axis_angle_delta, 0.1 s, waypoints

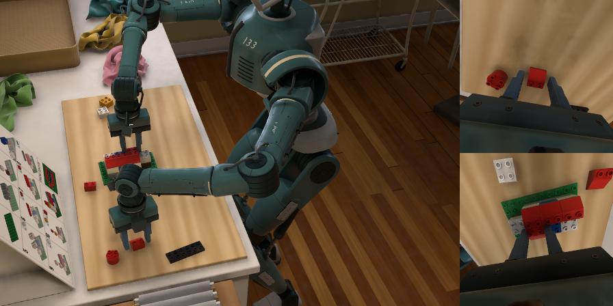R 461 66 875, 0 -1 -100, 100 5 0, 31. L 499 371 832, 0 1 -100, -98 -20 0, 47. Base. Camera 584 1429 2035, -22 -72 -66, -96 27 3

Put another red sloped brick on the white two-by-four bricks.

right position: 0.0 0.0 0.0; rotation: 0.04 0.09 -0.99 0.5; gripper: 4.4
left position: 0.0 0.0 0.0; rotation: 0.39 -0.29 -0.87 0.2; gripper: 1.8
base: 0.1 0.0 0.0
